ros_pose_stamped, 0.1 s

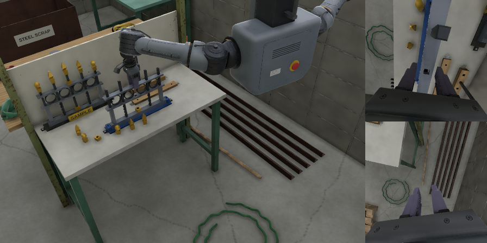R 460 -347 374, 22 14 -97, 54 -84 0, 27. L 530 451 223, 0 0 -100, 99 16 0, 44. Base. Camera -948 843 1260, 68 -31 -66, -45 -89 -5
right_pose: {position: {x: 0.4602, y: -0.3473, z: 0.3745}, orientation: {x: -0.952, y: -0.277, z: -0.125, w: 0.036}}
right_gripper: {position: 0.0266}
left_pose: {position: {x: 0.5304, y: 0.4513, z: 0.2231}, orientation: {x: -0.647, y: -0.763, z: 0.002, w: 0.001}}
left_gripper: {position: 0.0439}
base: {forward: 0.0000, left: 0.0000, turn_left: 0.000}

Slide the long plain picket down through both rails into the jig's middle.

right_pose: {position: {x: 0.4602, y: -0.3471, z: 0.3745}, orientation: {x: -0.952, y: -0.277, z: -0.125, w: 0.036}}
left_pose: {position: {x: 0.5326, y: 0.4505, z: 0.2484}, orientation: {x: -0.672, y: -0.740, z: -0.006, w: 0.008}}
left_gripper: {position: 0.0299}
base: {forward: 0.0000, left: 0.0001, turn_left: 0.000}
